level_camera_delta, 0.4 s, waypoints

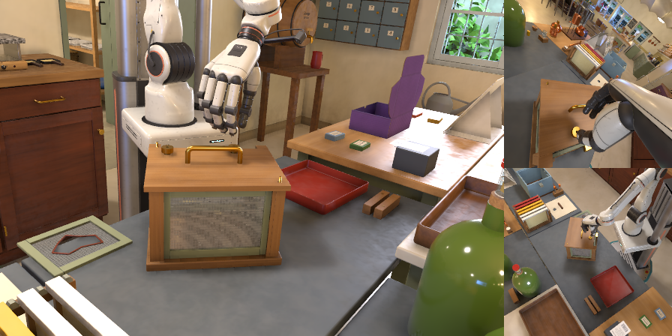R -15 282 956, 0 100 0, -46 0 -89, 40, tips 21 36 177, 30 97 178, 6 97 178, -18 98 173, -39 100 155. Base. Camera 1282, 3 38 92, 100 -8 0

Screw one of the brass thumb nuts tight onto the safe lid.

R501520516502504500501t500500500m500500500l500500500 B500500500
